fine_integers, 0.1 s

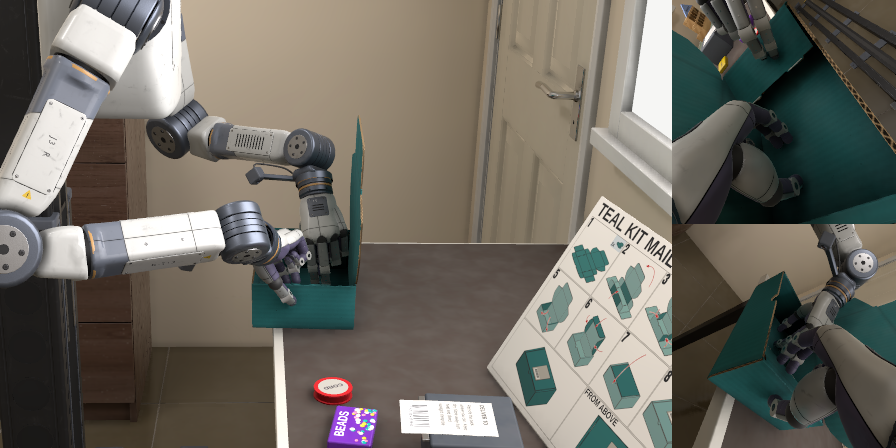R 305 -121 61, 42 21 -88, 6 97 25, 35, tips 13 24 123, 23 77 125, 6 72 123, -10 40 61, -21 40 55. L 362 32 18, 14 -2 -99, -3 100 -2, 40, tips 14 -18 124, 23 -72 125, 6 -74 125, -10 -40 65, -21 -39 59. Base. Camera 240 -1583 720, 9 93 -35, 100 -8 3
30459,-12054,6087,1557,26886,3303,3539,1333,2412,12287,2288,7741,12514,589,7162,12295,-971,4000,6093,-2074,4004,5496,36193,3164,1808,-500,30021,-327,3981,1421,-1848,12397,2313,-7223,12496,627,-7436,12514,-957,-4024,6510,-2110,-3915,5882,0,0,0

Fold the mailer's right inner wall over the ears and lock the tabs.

30516,-11932,5085,1440,26659,2425,1466,1648,3444,12103,2288,6878,12420,589,6681,12296,-971,4051,5797,-2044,4002,5381,36254,3246,1005,-513,29994,-506,4187,1540,-1885,12436,2420,-7660,12580,624,-7486,12524,-962,-4030,6547,-2086,-3922,5948,1,13,4
